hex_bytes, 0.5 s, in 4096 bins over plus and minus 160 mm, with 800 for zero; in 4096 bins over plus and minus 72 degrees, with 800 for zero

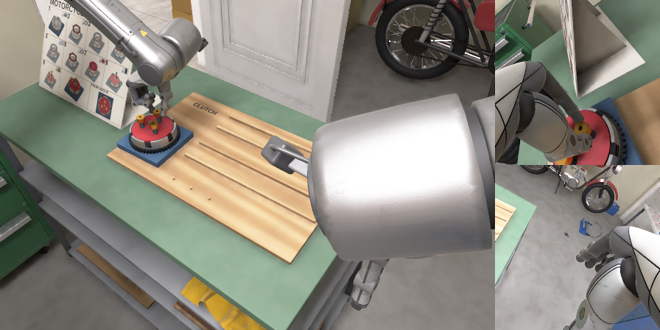R 144 355 219, 0 100 0, 76 0 65, 104, tips 9 -10 133, 25 112 135, 7 113 135, -11 113 131. L -229 563 755, 0 100 0, 89 0 -47, 7, tips 16 -34 134, 17 -66 136, 7 -47 80, -11 -43 71. Camera 659, -1 71 71, 100 2 0

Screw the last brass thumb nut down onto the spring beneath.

7F78008038008008010008008008008008008008008008008008008007FD7F98077FC802B5EFFF81671F7A98278FA7A78027FD7BA8008027C5
